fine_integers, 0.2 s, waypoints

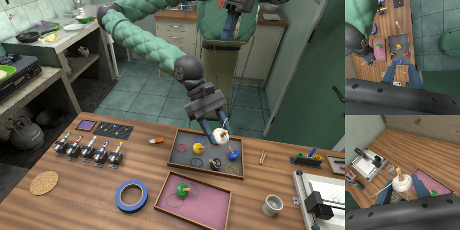R 986 -63 271, 53 52 -67, 66 -75 -6, 48. L 717 -63 459, 18 -19 -96, -88 40 -25, 30. Camera 1385 -135 692, -74 -12 -67, -16 99 -1
98641,-6268,27130,-24469,-8895,-10476,4837,71666,-6271,45938,-16464,25818,-4091,3000

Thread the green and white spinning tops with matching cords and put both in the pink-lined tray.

100560,-6712,25615,-26123,-7415,-9683,3854,71697,-6277,45914,-16464,25822,-4094,3000
